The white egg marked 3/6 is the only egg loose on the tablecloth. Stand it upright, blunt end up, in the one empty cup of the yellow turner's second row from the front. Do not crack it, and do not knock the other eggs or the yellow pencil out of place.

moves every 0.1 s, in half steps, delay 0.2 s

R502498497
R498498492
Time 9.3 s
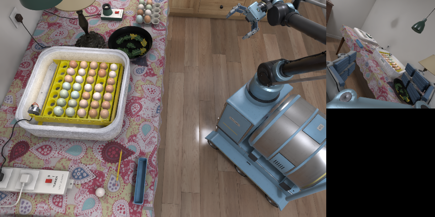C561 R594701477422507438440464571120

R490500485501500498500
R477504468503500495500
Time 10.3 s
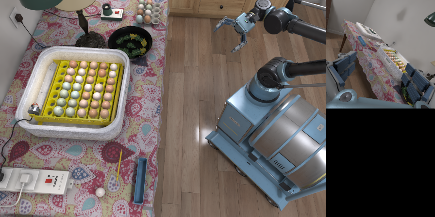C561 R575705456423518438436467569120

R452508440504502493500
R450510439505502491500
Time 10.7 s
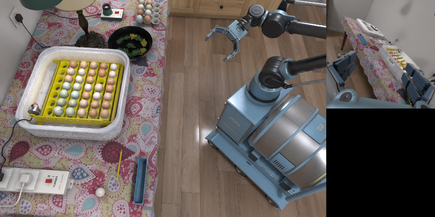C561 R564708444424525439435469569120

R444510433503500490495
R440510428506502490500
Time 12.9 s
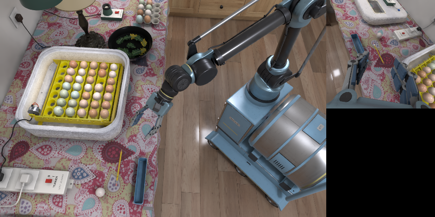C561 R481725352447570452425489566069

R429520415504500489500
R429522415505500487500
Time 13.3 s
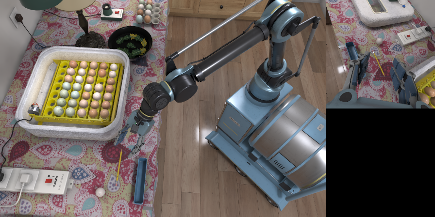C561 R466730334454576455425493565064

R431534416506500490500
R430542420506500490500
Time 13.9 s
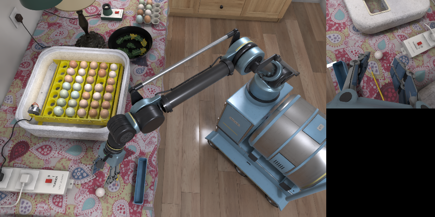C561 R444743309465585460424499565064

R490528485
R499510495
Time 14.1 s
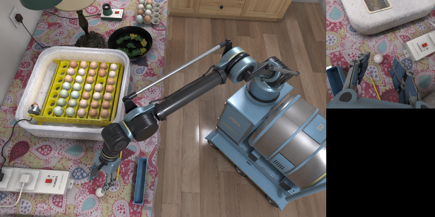C561 R440749305466586461424500566064

hold
hold
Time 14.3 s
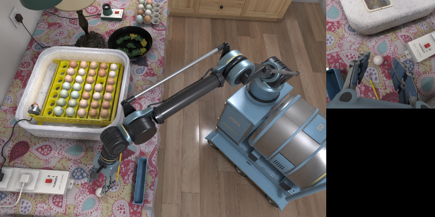C561 R439751304466586461424500566064

hold
hold
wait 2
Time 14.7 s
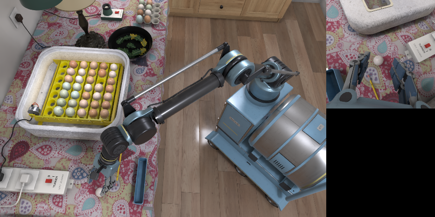C561 R439751304466586461424500566064

R500506496
R498516492500500500496
R495536485
R494548483500500500491
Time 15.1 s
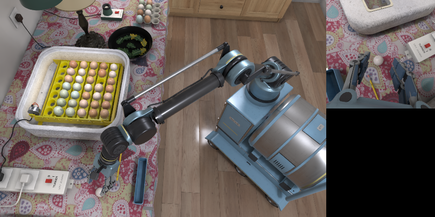C561 R439752304466585461424500566064

R494552483
R492544486500502500497
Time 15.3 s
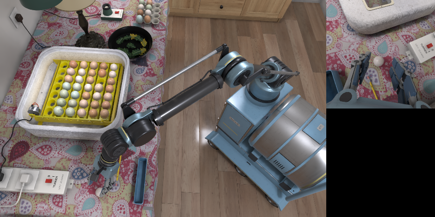C561 R439755303466585461424500566060

R493534489
R496524491500500500500
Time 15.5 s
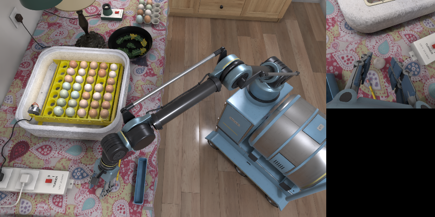C561 R438761301466585461424500566052

R499516495
R499510495
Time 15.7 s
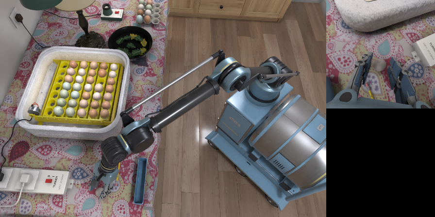C561 R437765300466585461425500566049

R499504497
hold
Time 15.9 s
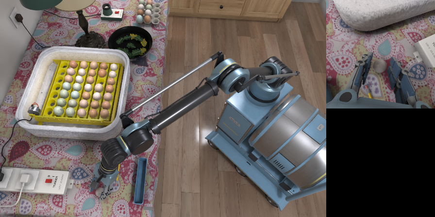C561 R437767300466585461425500566049

R503498499500500500494
hold
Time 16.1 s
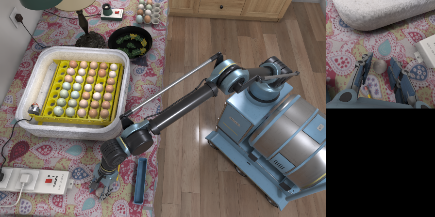C561 R436768299466585461425500566049

hold
hold
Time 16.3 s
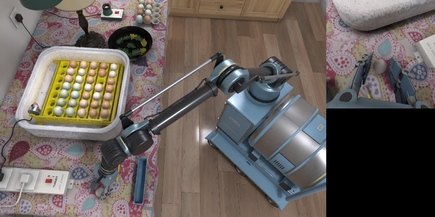C561 R436768299466585461425500566048

R501498498500500500494
hold
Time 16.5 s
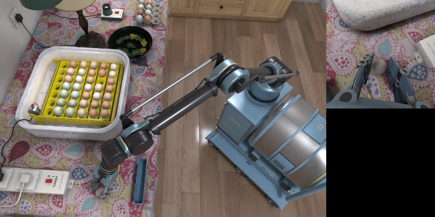C561 R436768299466585461425500566043

hold
hold
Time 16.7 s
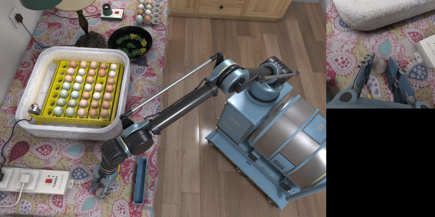C561 R436768299466585461425500566038

R501490498
R501478498
R503460499
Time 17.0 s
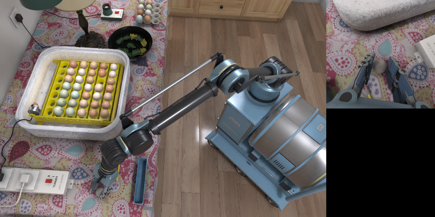C561 R436768299466585461425500566038

R502442501
R501420505499496502500
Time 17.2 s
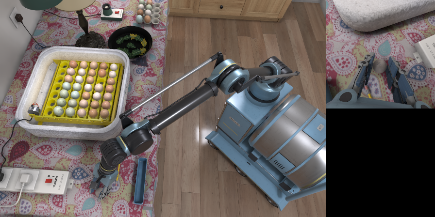C561 R436766299466585461425500566038

R501406514499492502500
R499402534500488500500
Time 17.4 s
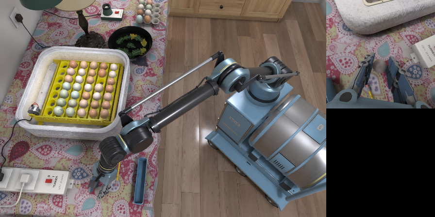C561 R436760299466585461425500566038

R495408553500486500500
R494424575500486500500
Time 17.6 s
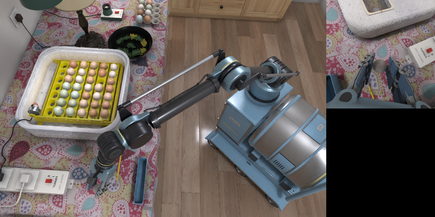C561 R436750301467585460423500564038

R494442587499486502500
R491460599499486502500
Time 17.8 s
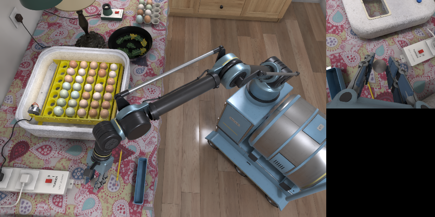C561 R436741306469585458420500560038

R493472604500486500500
R491484608500486500500
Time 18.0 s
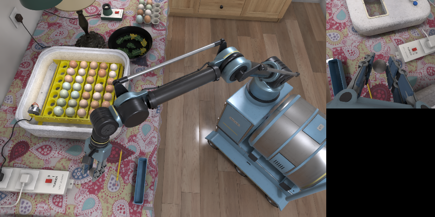C561 R435734315471585457417500556038

R491492608500486500500
R491498608501486498500
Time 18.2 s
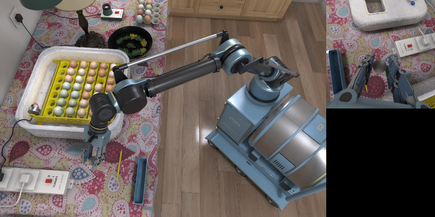C561 R434731326473585455414500551038

R491500608503486499500
R491502608502486501500
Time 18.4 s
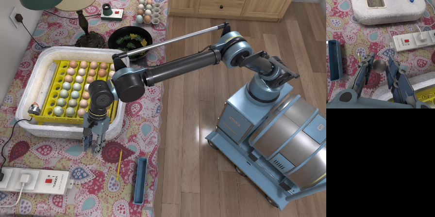C561 R433731338475585453412500547038

R492500606500486500500
R491500608501486498500
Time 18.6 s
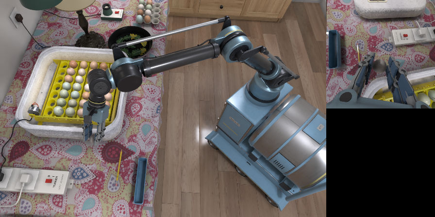C561 R432731350478585452409500542038

R492500606501486498500
R492500606502486501500
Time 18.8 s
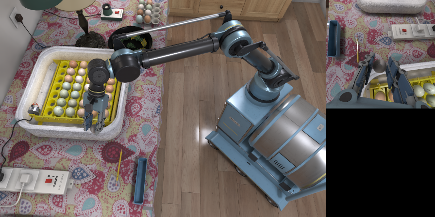C561 R431731361480585451407500537038

R491500608502486501500
R491498608503486499500
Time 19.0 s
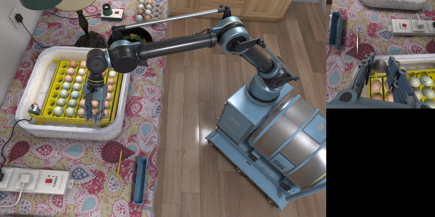C561 R430731373483585450405500532038

R491500608501488498500
R492500606500488500500
